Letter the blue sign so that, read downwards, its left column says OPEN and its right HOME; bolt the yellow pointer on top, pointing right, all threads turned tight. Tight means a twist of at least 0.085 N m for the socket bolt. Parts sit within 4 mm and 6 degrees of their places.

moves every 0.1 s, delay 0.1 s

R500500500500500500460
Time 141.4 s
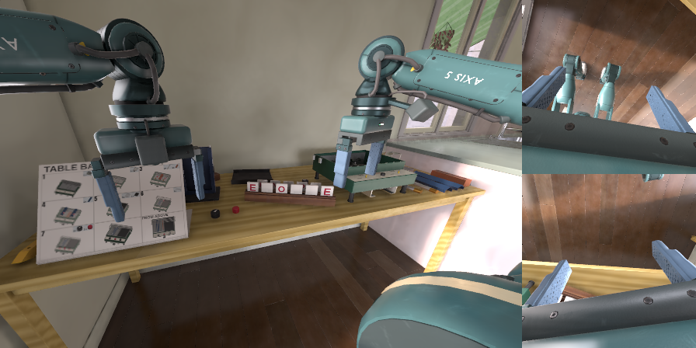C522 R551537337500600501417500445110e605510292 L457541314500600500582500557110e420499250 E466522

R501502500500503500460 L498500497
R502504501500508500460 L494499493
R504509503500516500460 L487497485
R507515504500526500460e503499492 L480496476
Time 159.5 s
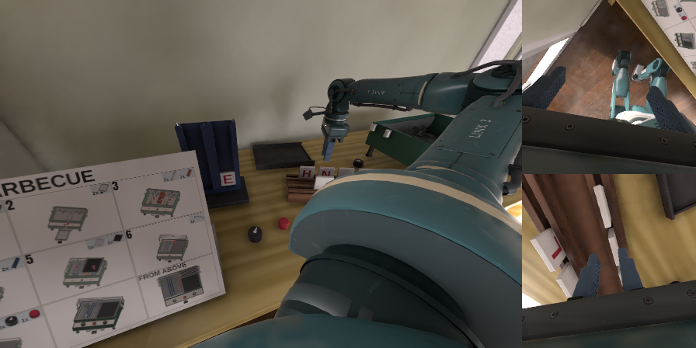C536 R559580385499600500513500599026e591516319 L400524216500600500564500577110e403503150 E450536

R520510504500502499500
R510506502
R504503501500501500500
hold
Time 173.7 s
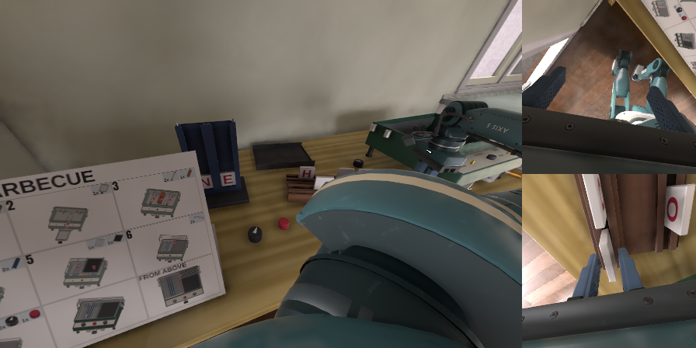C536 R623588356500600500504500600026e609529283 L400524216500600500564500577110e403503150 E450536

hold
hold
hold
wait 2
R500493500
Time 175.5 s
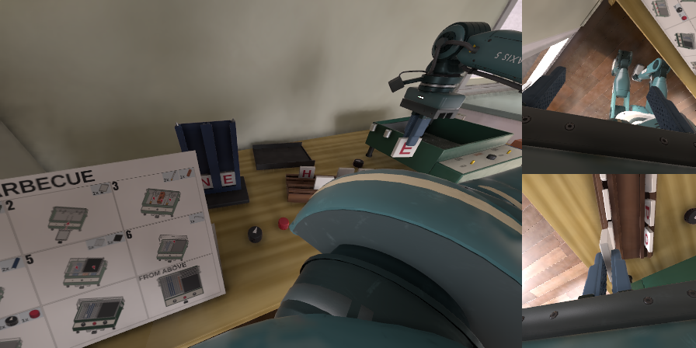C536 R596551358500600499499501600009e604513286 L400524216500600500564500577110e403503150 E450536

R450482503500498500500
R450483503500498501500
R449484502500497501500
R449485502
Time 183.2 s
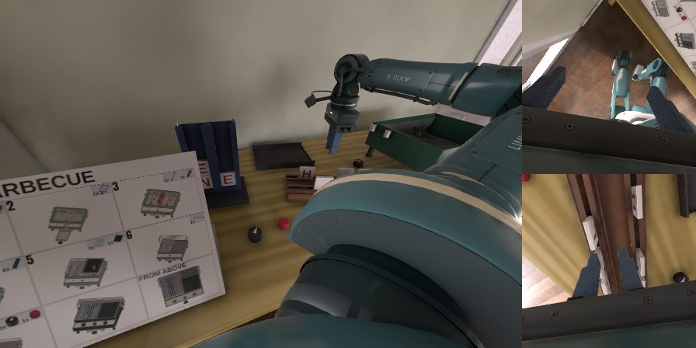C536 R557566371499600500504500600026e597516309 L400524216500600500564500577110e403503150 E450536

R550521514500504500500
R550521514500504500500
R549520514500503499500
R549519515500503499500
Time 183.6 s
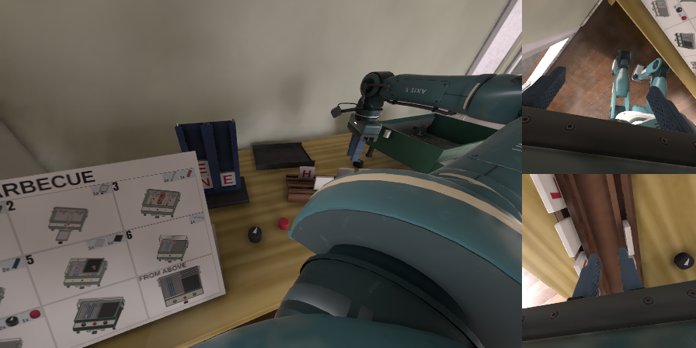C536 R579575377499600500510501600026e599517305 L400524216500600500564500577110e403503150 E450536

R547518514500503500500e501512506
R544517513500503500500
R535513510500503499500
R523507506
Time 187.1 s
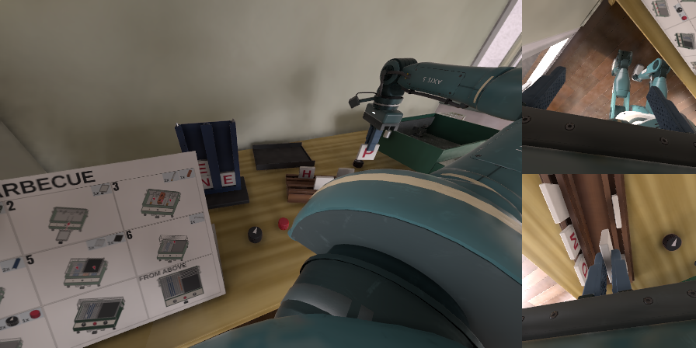C536 R586565378500600500503500600009e599516304 L400524216500600500564500577110e403503150 E450536

R455472487499497500500
R454475488499497500500
R453477489500497501500
R452478489500497501500e487483507
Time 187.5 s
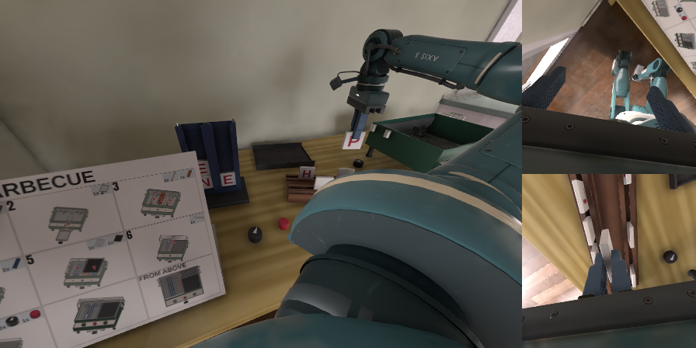C536 R567553372501600500500500600009e597511305 L400524216500600500564500577110e403503150 E450536

R451480490500498501500e483479509
R450481491500498501500e483484514
R450482492500497501500e481487517
R450483492500497501500
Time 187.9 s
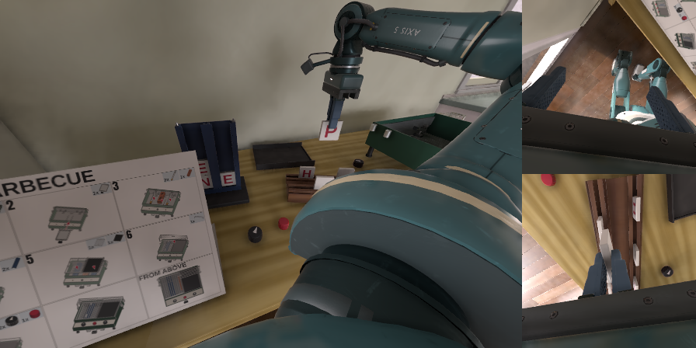C536 R545543367500600500496500600009e591504310 L400524216500600500564500577110e403503150 E450536

R449483493500498501500
R449483494500498501500
R449485495500497501500
R448486496500497501500
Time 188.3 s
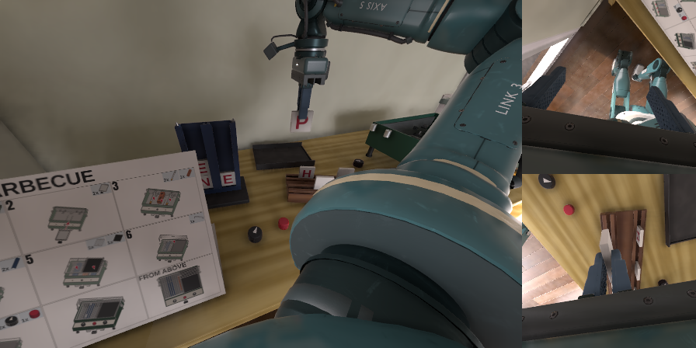C536 R523536363500600500491500600009e579497317 L400524216500600500564500577110e403503150 E450536

R448486497500498501500
R447487498500498501500
R447488499500497501500e456485510
R446489500501497500500e456493514
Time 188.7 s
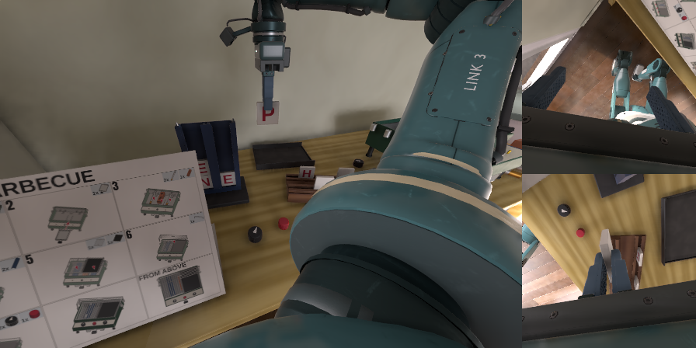C536 R500530361500600499487501599009e562487321 L400524216500600500564500577110e403503150 E450536

R446491501501498501500e456501518
R446492502500498501500e455506519
R446494504500497501500e451507515
R448496505e450509511
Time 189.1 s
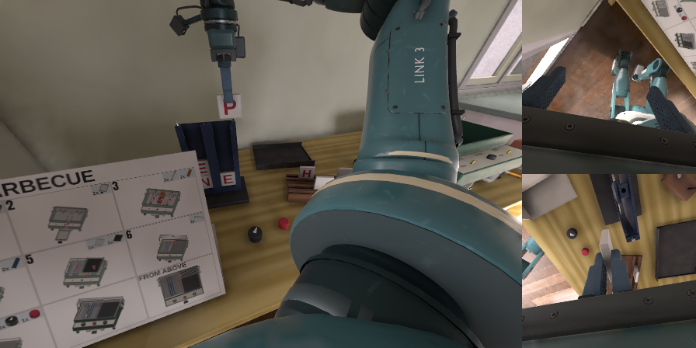C536 R476526361500600499483501599009e542486328 L400524216500600500564500577110e403503150 E450536

R459499505501498500500e460514512
R471502505e472519515
R476503505501499501500e476526518
R479505505500499501500e477529517
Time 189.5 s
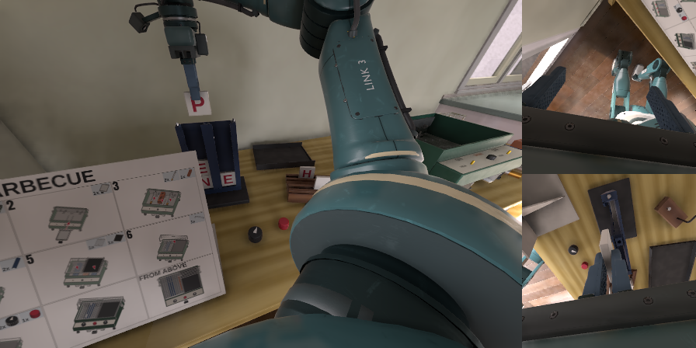C536 R458525362501600500480500598009e524492333 L400524216500600500564500577110e403503150 E450536

R485508505e483524513
R491507504e490515508
R497504502
hold
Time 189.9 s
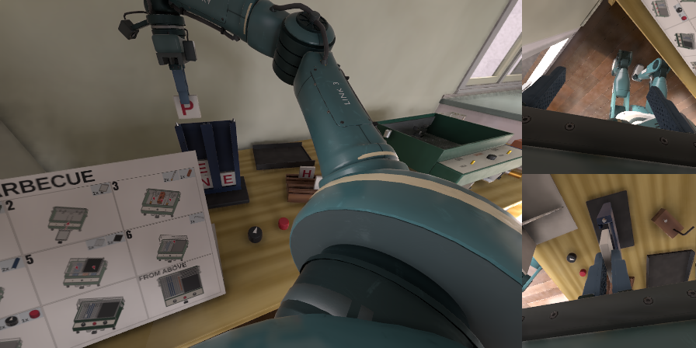C536 R451528364500600499479501598009e516502339 L400524216500600500564500577110e403503150 E450536

hold
hold
hold
R499504499
R499509498
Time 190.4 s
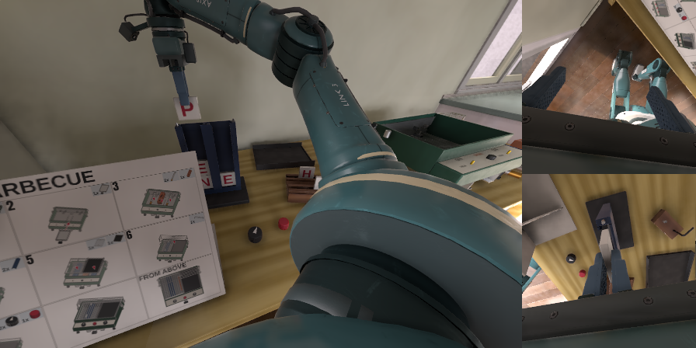C536 R451529364500600500479500598009e516503339 L400524216500600500564500577110e403503150 E450536

R499514499e505499500
R500516500e506497499
R500516500e506498500
R500516499e506501502
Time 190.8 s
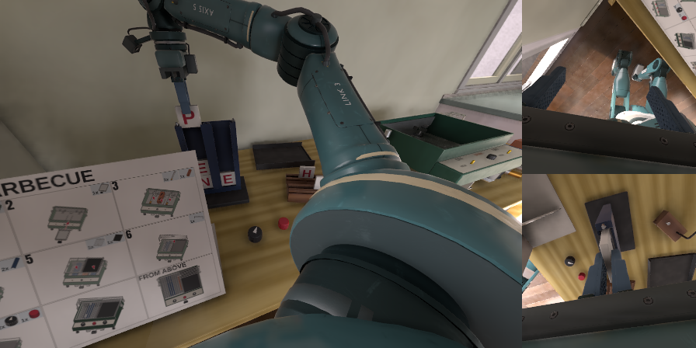C536 R451535364500600500479500598009e518502340 L400524216500600500563500577110e403503150 E450536

R500514499
R500512499
R500507500
hold
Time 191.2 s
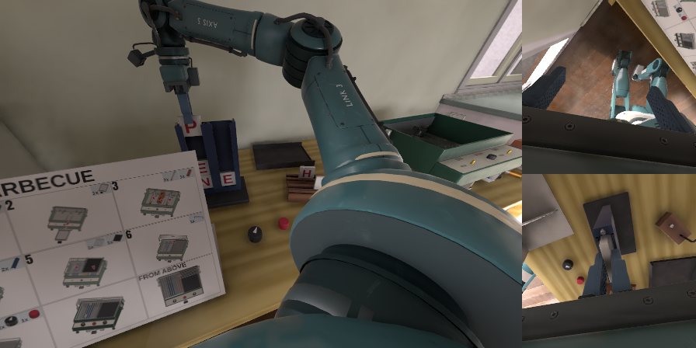C536 R451541364500600500478500598009e520503340 L400524216500600500564500577110e403503150 E450536

hold
R500499499500499500517
hold
R500499500500500500500
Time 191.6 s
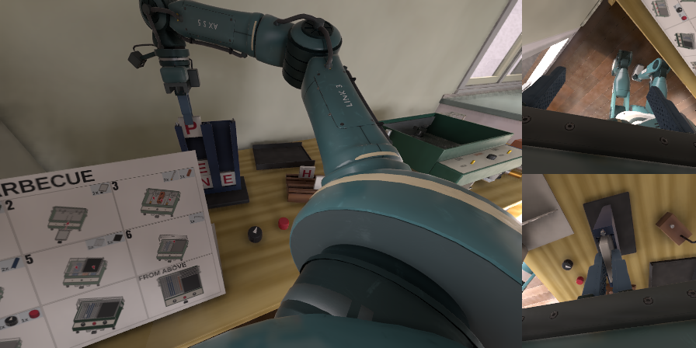C536 R451541364500600500478500597014e520503341 L400524216500600500564500577110e403503150 E450536

hold
R500499500
R500494500
R501489499
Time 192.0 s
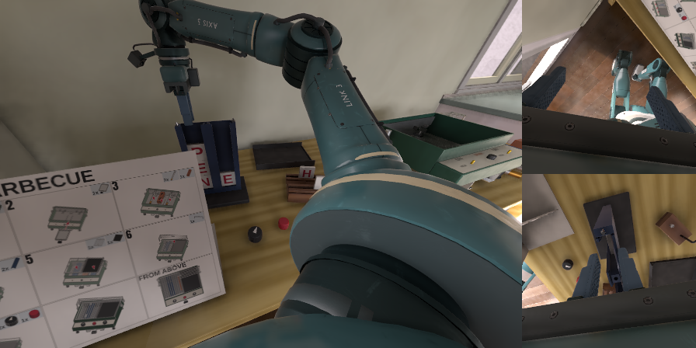C536 R451540364500600500478500598026e520503341 L400524216500600500564500577110e403503150 E450536

R508486493500501500500
R517487487
R530495483500502500500
R542503483e547506506
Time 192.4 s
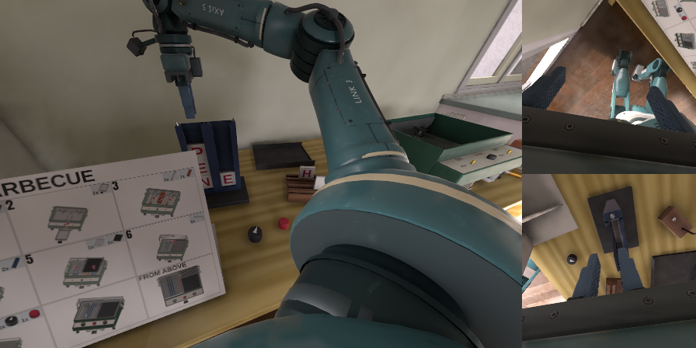C536 R456535360500600500479500598026e524501340 L400524216500600500564500577110e403503150 E450536

R548510485500502500500e552509504
R549514487499503500500e552511500
R549516489
R550517492499502499500
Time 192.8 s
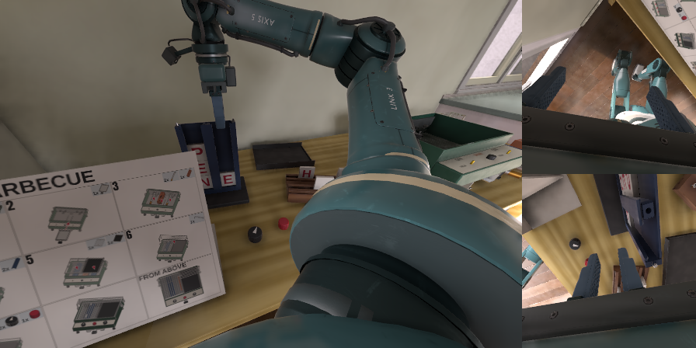C536 R477540354499600500483500599026e546504341 L400524216500600500564500577110e403503150 E450536

R550519495500503499500
R550519496500503500500
R550519497
R547519499499502499500
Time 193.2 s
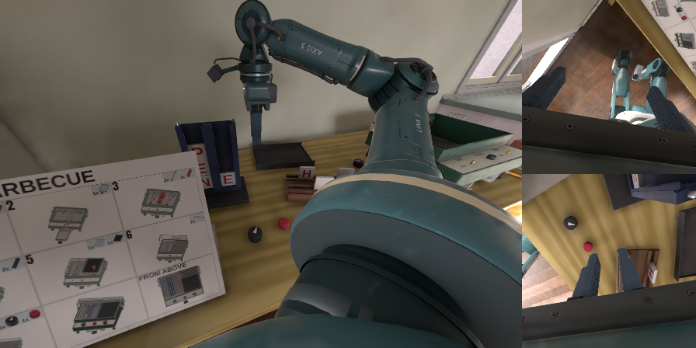C536 R498547352499600500486500599026e566518340 L400524216500600500564500577110e403503150 E450536

R532513500
R517507501500501499500e511513495
R510504501e508504495
R509503500e508503495
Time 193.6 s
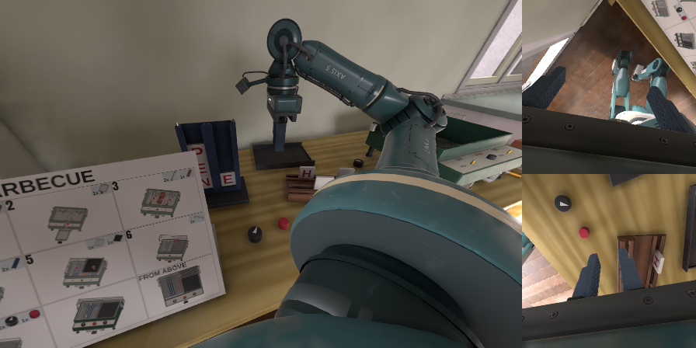C536 R511552352499600500488500599026e576531338 L400524216500600500563500577110e403503150 E450536

R509504500e508503495
R508504500e506504496
R508503500e506504496
R508503501e507502495
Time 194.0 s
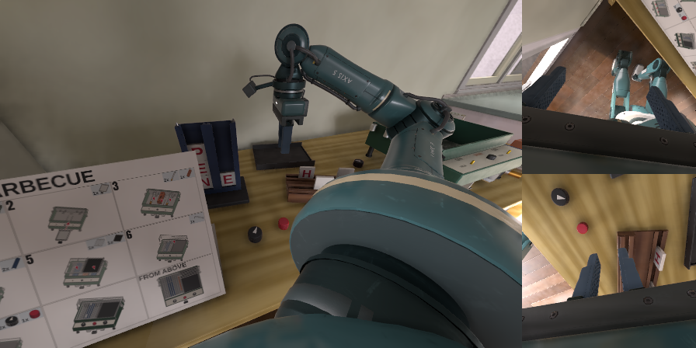C536 R515554352500600500489500599026e579533336 L400524216500600500563500577110e403503150 E450536

R508503501e507498494
R509504500e508498493
R515506500500501499500e516489484
R528512502e530472464
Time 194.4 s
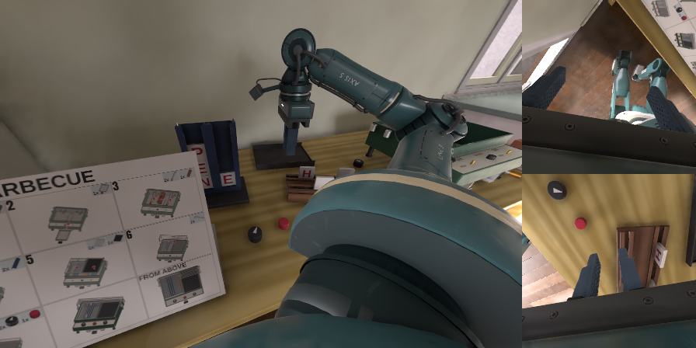C536 R519556352500600500489500599026e583533333 L400524216500600500564500577110e403503150 E450536

R541516503500502500500e535460447
R548518503500503500500e530468446
R549519505500503500500
R549520507500502500500
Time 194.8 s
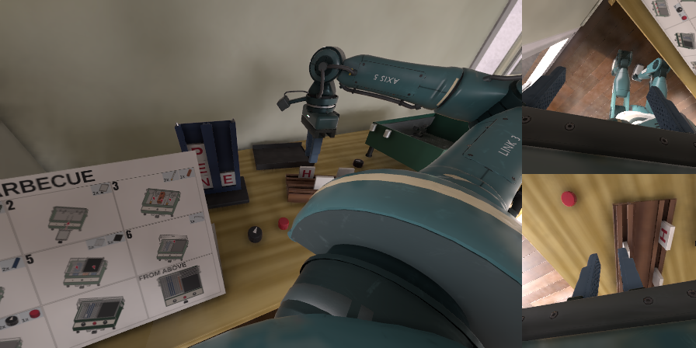C536 R537563354500600500493500600026e596520314 L400524216500600500564500577110e403503150 E450536

R549519507500502500500
R548518507500502500500
R548517507500502499500e510507478
R545516506500502499500e509511482
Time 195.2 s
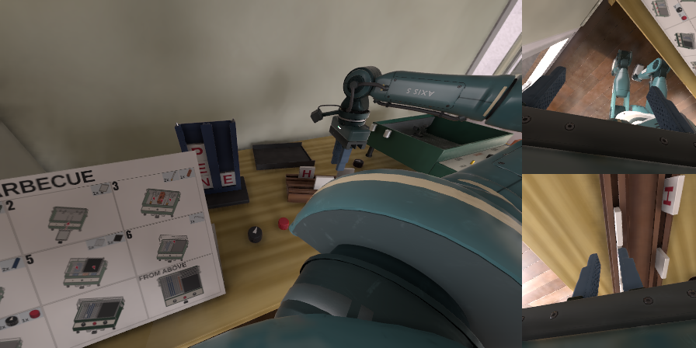C536 R558571357499600500496500600026e602518299 L400524216500600500564500577110e403503150 E450536

R539514505500502500500e505506486
R527509503
R516504502500501499500
R507502501
